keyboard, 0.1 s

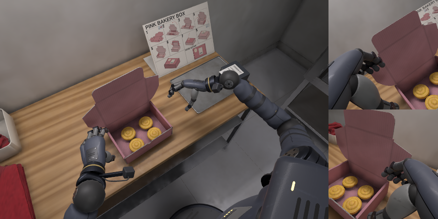R 61 721 500, -50 80 -33, -77 -24 59, 76, tips 15 1 125, 21 93 126, 4 93 125, -12 93 122, -27 91 108. L -191 652 275, 5 88 48, 32 44 -84, 76, tips 15 -1 125, 21 -93 125, 4 -92 125, -12 -93 122, -27 -94 107. Base. Camera 1728, 0 84 54, 100 0 0

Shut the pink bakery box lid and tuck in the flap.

R> a2 r1 w9 k4 e3 j3 x1 L> d7 r9 w20 i2 q2 j1
